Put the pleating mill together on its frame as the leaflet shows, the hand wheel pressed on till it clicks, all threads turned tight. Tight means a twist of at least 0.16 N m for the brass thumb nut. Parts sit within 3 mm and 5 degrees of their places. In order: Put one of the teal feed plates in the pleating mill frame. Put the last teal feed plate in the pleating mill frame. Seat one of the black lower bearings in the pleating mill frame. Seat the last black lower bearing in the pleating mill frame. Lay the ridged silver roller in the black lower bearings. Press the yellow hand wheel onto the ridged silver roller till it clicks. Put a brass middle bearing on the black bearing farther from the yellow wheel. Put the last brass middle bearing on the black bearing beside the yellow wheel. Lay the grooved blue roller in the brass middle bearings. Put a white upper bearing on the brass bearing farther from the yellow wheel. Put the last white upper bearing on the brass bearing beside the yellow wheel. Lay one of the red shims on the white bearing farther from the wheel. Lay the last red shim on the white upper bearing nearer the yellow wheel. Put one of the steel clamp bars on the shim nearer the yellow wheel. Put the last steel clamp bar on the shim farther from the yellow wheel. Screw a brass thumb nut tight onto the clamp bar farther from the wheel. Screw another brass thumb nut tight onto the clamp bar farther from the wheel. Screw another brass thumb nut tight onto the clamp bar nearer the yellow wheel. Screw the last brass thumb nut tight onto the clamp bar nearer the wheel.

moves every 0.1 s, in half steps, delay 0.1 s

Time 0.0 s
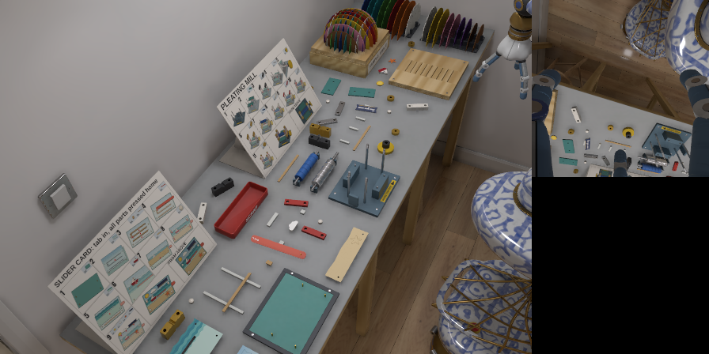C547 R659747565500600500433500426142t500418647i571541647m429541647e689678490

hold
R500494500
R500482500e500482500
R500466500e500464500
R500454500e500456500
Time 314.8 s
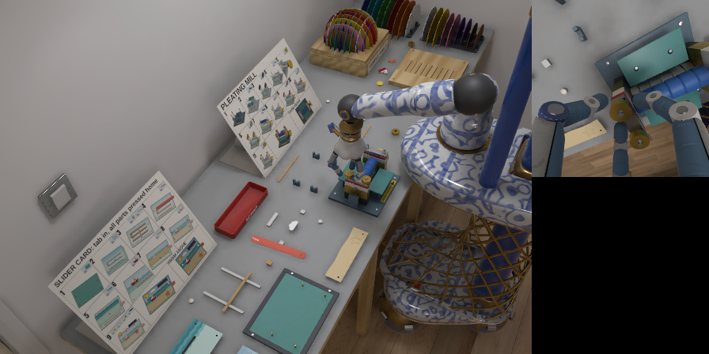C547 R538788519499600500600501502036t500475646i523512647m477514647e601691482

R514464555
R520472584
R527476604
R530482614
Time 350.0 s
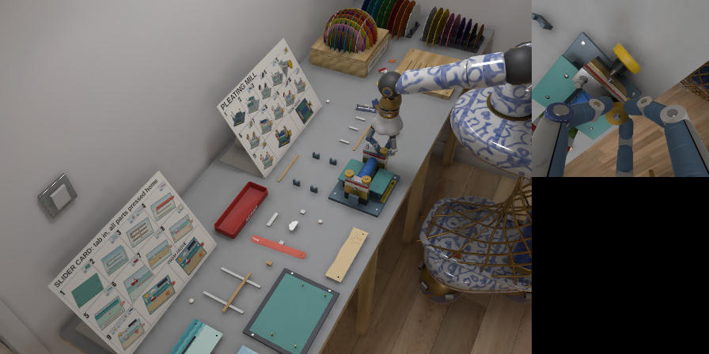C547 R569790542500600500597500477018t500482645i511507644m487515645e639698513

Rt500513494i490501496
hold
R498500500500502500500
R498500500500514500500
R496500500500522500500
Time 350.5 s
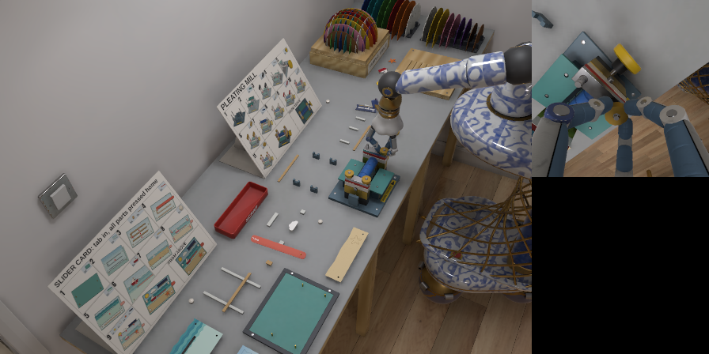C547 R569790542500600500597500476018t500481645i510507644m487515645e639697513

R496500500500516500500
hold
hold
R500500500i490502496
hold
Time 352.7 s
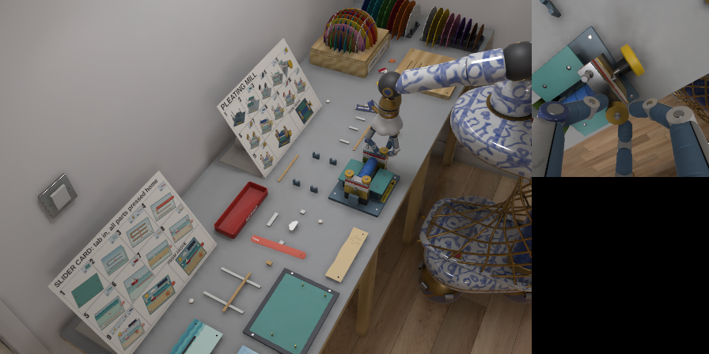C547 R568790542500600500600500491029t500476646i512514643m483517645e639696515

Rt500499501i507500503m496497502
Ri508499502
Ri505499501m498498500
R500500500i503500501m499499500
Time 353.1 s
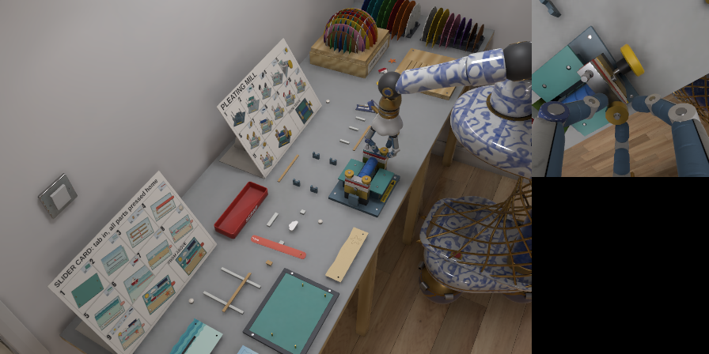C547 R568790542500600501600500491034t500475647i520513646m479514647e639696515

Ri502500501m499499500
hold
R500500500
hold
R500494500
R500472500t500499500
R502454504500496500500t500497500i502501500m498501500
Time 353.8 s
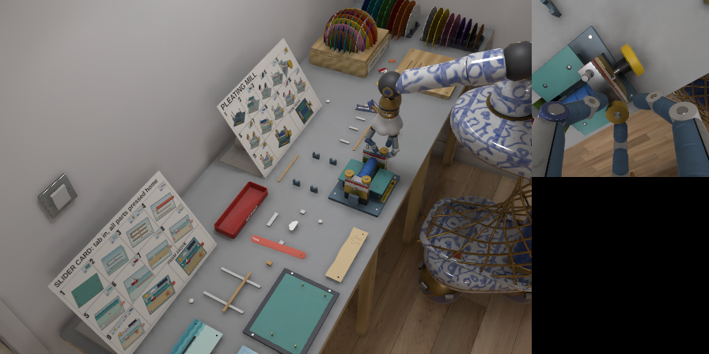C547 R568789542500600501600500491035t500475647i522513647m478513646e639696515

R507458515500484500500
R512474529500468500500e505476518
R517492545500452498500e498474524
R521504551500440498500e494470532
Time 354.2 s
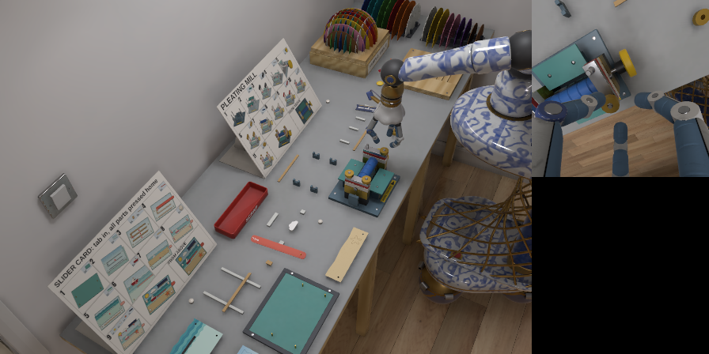C547 R570781546499600501600501508040t500472647i524514647m476514646e641690518

R521510551500436500500e492468536
R519510547500436500500e491470538
R517512545500436500500e491474538
R517512543500436500500
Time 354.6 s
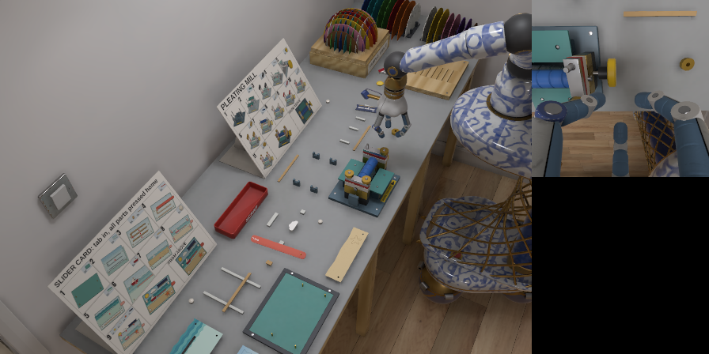C547 R574783555500600500588500547040t500472647i524514647m476514646e640683525

R517512541500434500500
R515512539500434500500
R516514537500436500500
R516516537500436498500
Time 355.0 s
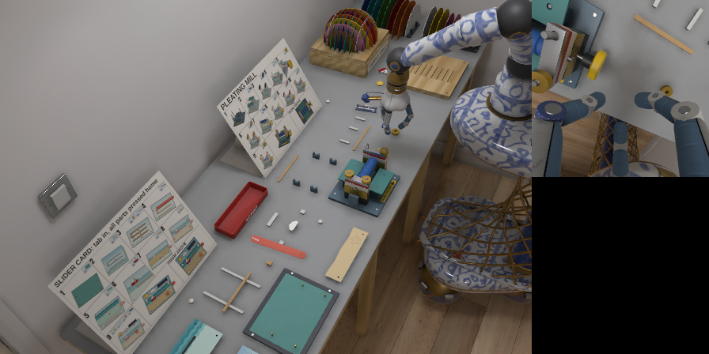C547 R578787566499600500551501586040t500472647i524514647m476514646e638678534

R516516537500436500500
R514516537500436500500e488488535
R516516537500436500500e486492533
R516518537500436500500
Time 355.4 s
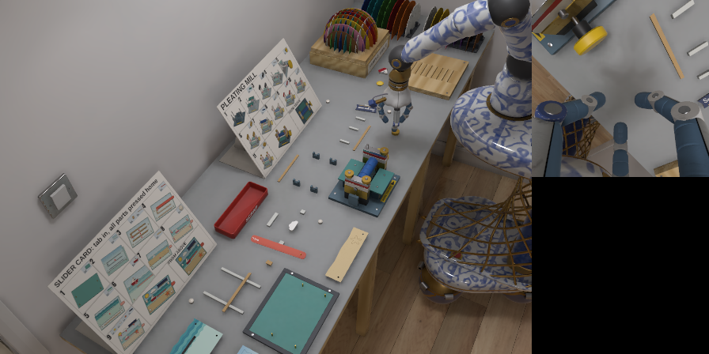C547 R581790574500600500505500600040t500472647i524514647m476514646e635675543

R515520539500434500500
R515522539500434500500
R515524539500436500500
R515528539500436500500
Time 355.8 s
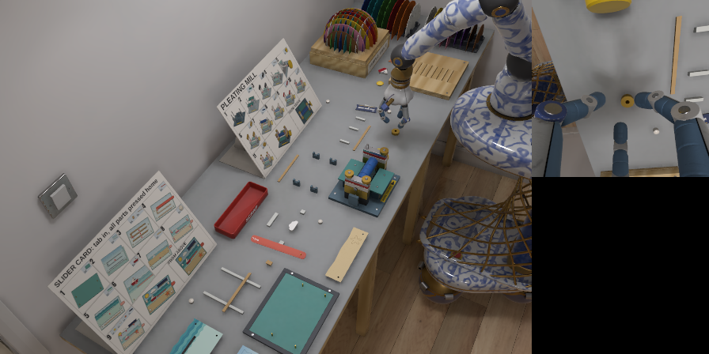C547 R584795582500600500458500591040t500472647i524514647m476514646e632673552

R515534539500436500500
R514538535500440500500
R510538527500450500500
R507534517500462500500e474514522
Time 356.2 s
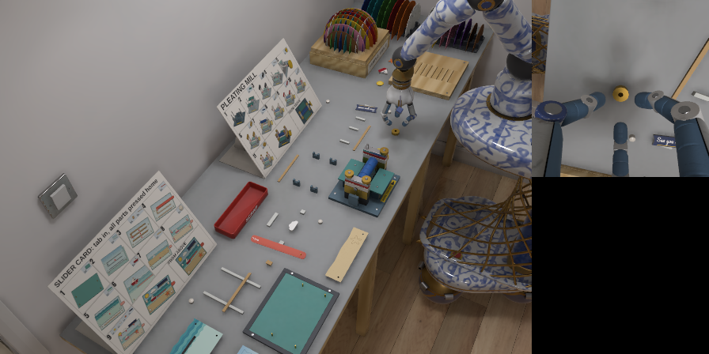C547 R587803590500600500422500563040t500472647i524514647m476514646e627674561

R504518506
R502506500500494500500
hold
hold
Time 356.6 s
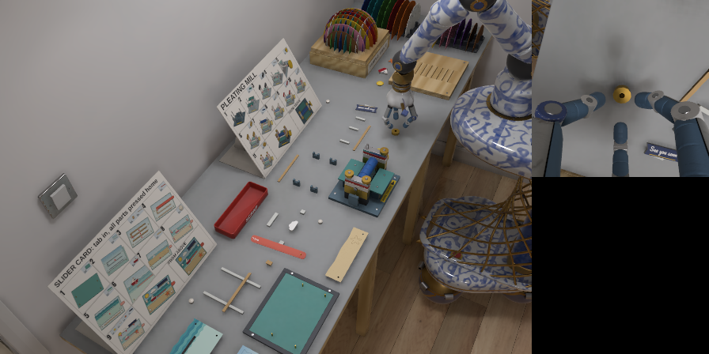C547 R588807591500600500415500552040t500472647i524514647m476514646e623676564

R498514500500502500500
R496530500
R496538502500502500500
R498538500
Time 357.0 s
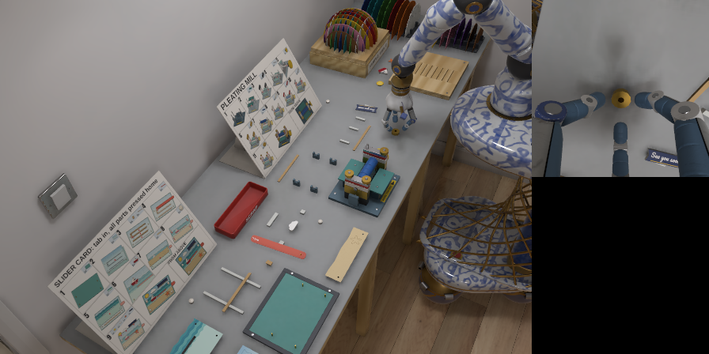C547 R588810591500600500415500553040t500472647i524514647m476514646e621678565

R502530500
R500520500
R500510500
hold
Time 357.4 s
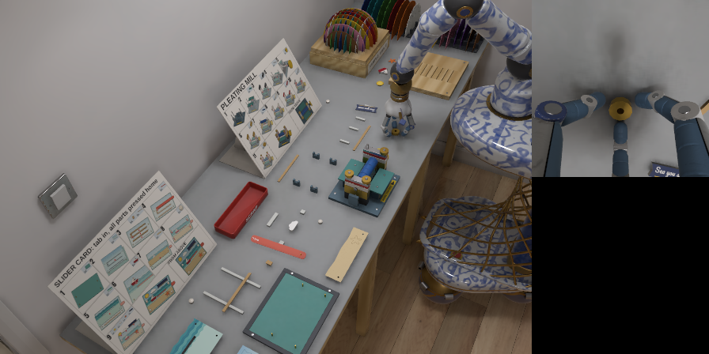C547 R587817591500600500415500553040t500472647i524514647m476514646e616682567

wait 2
Rt500506500i495497500m504497500
Rm508495500
Rt500506500i495497500m504498500
Rt500506500i495497500m504498500
